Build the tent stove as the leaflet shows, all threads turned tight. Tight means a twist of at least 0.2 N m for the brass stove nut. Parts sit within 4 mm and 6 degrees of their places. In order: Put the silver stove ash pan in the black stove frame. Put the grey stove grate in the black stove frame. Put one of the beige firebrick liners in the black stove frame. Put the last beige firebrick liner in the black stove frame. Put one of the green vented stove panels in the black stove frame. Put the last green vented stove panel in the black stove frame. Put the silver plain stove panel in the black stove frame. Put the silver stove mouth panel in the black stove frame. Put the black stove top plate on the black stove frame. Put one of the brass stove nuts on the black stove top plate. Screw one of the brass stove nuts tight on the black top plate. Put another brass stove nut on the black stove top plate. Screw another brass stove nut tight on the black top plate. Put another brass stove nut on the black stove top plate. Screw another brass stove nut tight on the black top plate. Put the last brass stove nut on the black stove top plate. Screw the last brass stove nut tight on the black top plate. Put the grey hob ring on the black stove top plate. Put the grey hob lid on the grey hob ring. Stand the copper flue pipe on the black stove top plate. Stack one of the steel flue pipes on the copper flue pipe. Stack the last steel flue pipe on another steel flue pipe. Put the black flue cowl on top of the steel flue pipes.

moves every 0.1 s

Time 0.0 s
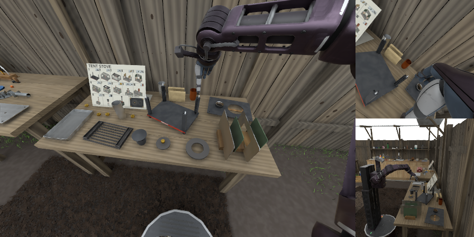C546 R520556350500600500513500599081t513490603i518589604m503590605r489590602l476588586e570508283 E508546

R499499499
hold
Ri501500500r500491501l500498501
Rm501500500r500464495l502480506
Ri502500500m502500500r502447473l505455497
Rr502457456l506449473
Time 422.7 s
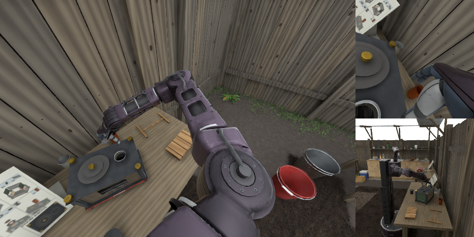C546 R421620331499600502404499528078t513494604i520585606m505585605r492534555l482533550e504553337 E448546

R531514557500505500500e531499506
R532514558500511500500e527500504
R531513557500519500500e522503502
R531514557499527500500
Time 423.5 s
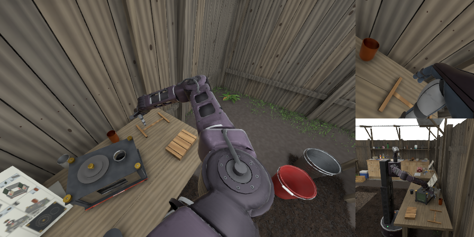C546 R445632375500600500438500579078t513494604i520585606m505585605r492534555l482533550e519558339 E448546

R518524534500521500500
R510521519500513500500
R504513507
hold
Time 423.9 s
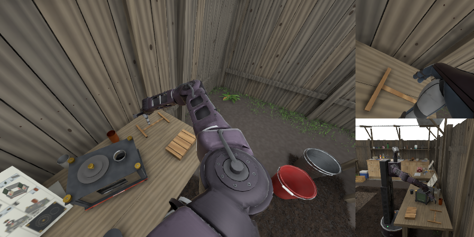C546 R449640383500600499451501587078t513494604i520585606m505585605r492534555l482533550e515563338 E448546

R500500498501500500500
R500499498
hold
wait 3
R499499499
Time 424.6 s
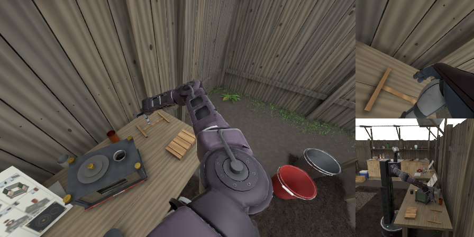C546 R449640383500600500452500587078t513494604i520585606m505585605r492534555l482533550e515563338 E448546

hold
hold
hold
B500500501
B501498509
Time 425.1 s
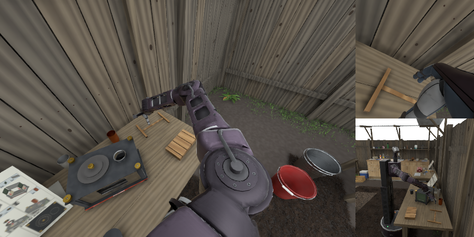C546 R449640383500600500451500587078t513494604i520585606m505585605r492534555l482533550e515563338 E448546

B504493524
B507488541
B510484555
B511482565
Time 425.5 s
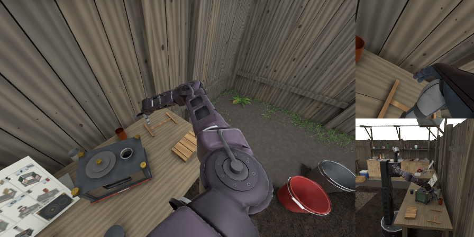C546 R449640383500600500451500587078t513494604i520585606m505585605r492534555l482533550e515563339 E448546

B512481570
B512481570
B511482566
B509485556
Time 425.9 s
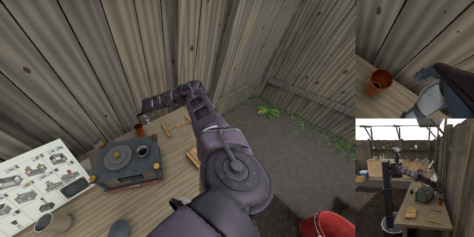C546 R449640383500600500451500587078t513494604i520585606m505585605r492534555l482533550e515563338 E448546

B507488543
B505493526
hold
hold
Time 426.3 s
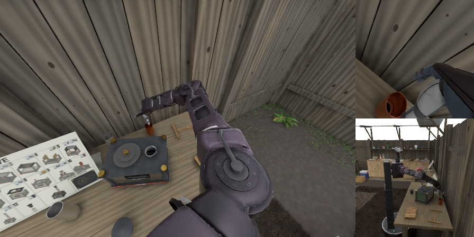C546 R449640382500600500451500587078t513494604i520585606m505585605r492534555l482533550e515563338 E448546

hold
hold
hold
hold
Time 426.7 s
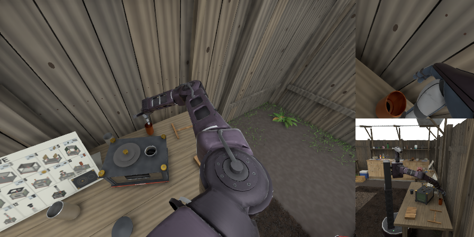C546 R449640383500600500451500587078t513494604i520585606m505585605r492534555l482533550e515563339 E448546

hold
hold
R501508499
R501518499
R501530499
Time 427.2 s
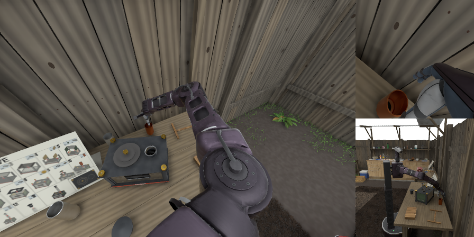C546 R449643383500600500452500587078t513494604i520585606m505585605r492534555l482533550e514565338 E448546

R501536499
R501536498
R500531498
R500522499
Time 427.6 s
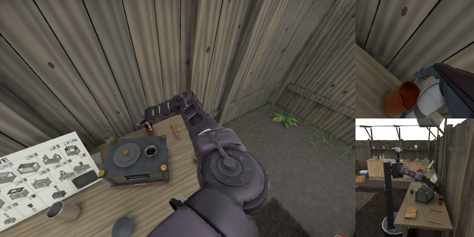C546 R449656383500600500451500587078t513494604i520585606m505585605r492534555l482533550e509573336 E448546

R500514499
R500506499
hold
hold
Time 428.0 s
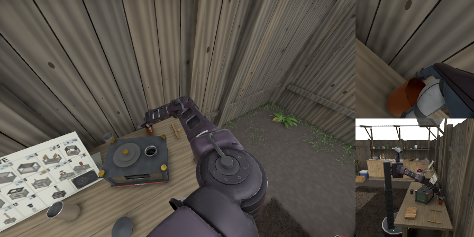C546 R449660383500600500451500587078t513494604i520585606m505585605r492534555l482533550e508576334 E448546

hold
hold
hold
R501499499
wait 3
Rt500512500i500489500m500489500
hold
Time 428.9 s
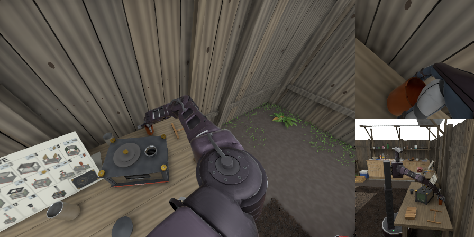C546 R449660383500600500451500587066t513500605i520578606m505579606r492534555l482533550e508576334 E448546

Rt500510500i500491499m500489500
Rt500510500i500491500m500489500
Rt500503500i499500500m500498500
Rt500510499i499497500m500496499r500500499l500500499
R500499499t501519498i499493499m500493498r500500497l500500498
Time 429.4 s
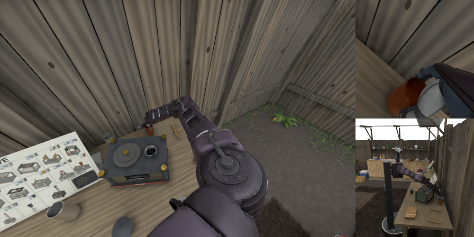C546 R449660383500600500451500587051t513508605i520572606m505571606r492534555l482533550e508576334 E448546

Rt501523496i499489499m500489497
Rt501521497l501500498
Rt502523496i499487499m500487498r500500498l501500498
Rr500500498
Rr500500498l500500498
Ri499488499r500500498l500500498
R500497499
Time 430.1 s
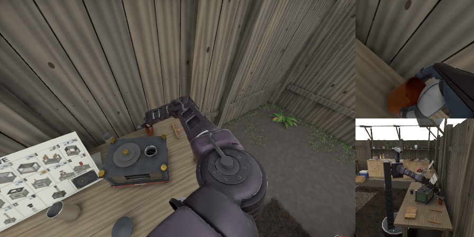C546 R449660383500600500451500587048t513509605i520570605m505570605r492534550l482533545e508576334 E448546

R500490499r500501498l500500498
R502481499e508485506
R509472497e519478509
R519467495e530475510
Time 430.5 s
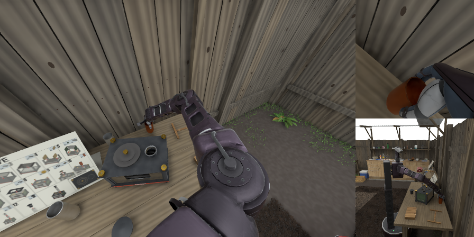C546 R451654383500600500452500587048t513509605i520570605m505570605r492534548l482533544e511571336 E448546

R534463492t501524496r500501499l500501500
R547459490
R556459488
R560459487500500500500
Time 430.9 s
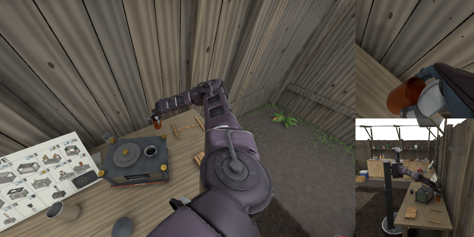C546 R469638379500600500452499588048t513509605i520570605m505570605r492535548l482534543e533561338 E448546

R561461486
R560462486
R560463487
R560462487
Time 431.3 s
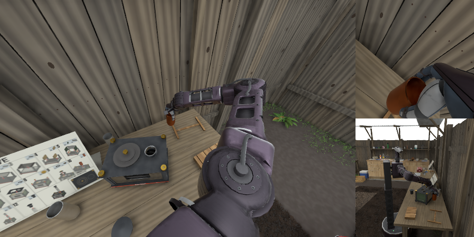C546 R490625375499600501452499588048t513509605i520570605m505570605r492535548l482534543e559556329 E448546

R560462487
R560462487e552503454
R559464488
R556466489
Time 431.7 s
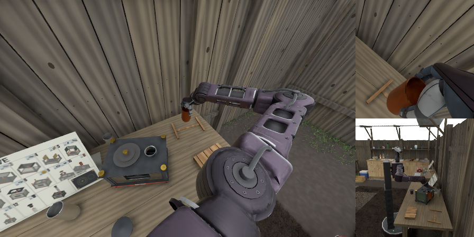C546 R515610370499600501452499588048t513509605i520570605m505570605r492535548l482534543e580556312 E448546

R544473491
R531480494
R515489497
hold
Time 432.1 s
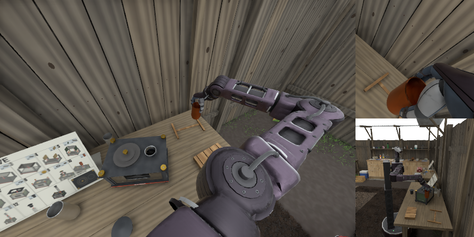C546 R526603368499600501452499587048t513509605i520570605m505570605r492535548l482534543e587556302 E448546

hold
hold
hold
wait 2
R498500500
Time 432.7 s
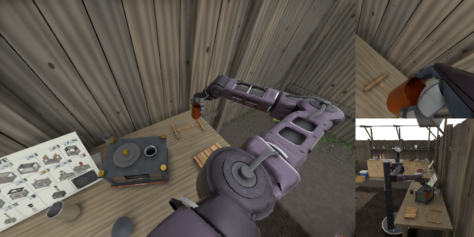C546 R526603368500600500452500587048t513509605i520570605m505570605r492535548l482534543e587556302 E448546

hold
R498500499
hold
hold
hold
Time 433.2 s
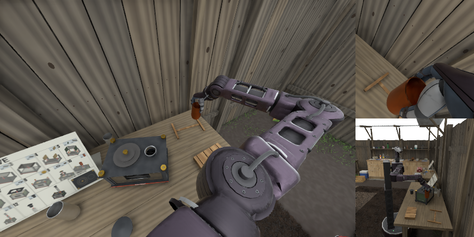C546 R526603368500600500452500587048t513509605i520570605m505570605r492535548l482534543e587556302 E448546

B501503500
B503510500
R498499499 B505522500
B508534500
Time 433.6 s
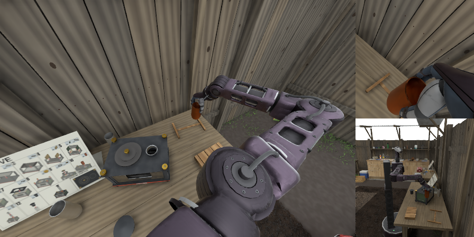C546 R526603367499600500452500587048t513509605i520570605m505570605r492535548l482534543e586556301 E448546

B511544499
B513553499
B514559499
B516563500
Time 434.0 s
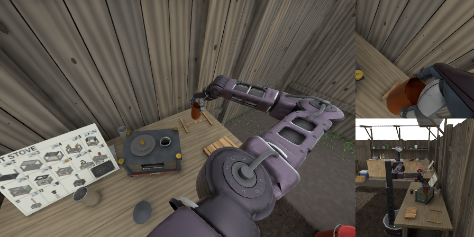C546 R526603368500600500452500587048t513509605i520570605m505570605r492535548l482534543e584556299 E448546

B517566500
B516565499
B515563499
B514559499
